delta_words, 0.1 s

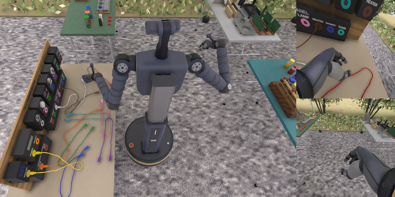R 485 940 1165, -51 85 15, 27 0 96, 13, tips 15 27 124, 16 67 126, 6 43 74, -10 40 66, -22 39 60. L -478 1223 1076, -18 62 77, 93 -14 34, 14, tips 15 -26 124, 15 -67 125, 6 -44 75, -10 -41 66, -22 -39 59. Base. Camera 2057, 5 82 56, 100 -6 0

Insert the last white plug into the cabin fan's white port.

R right 0 close 1t500500500i500500499m500500500r500500500l500500500 L left 8 down 3 near 19 tipnear 3 ccw 2 tipleft 1 close 1t500500500i500501500m500500500r500500500l500500499 B500500500
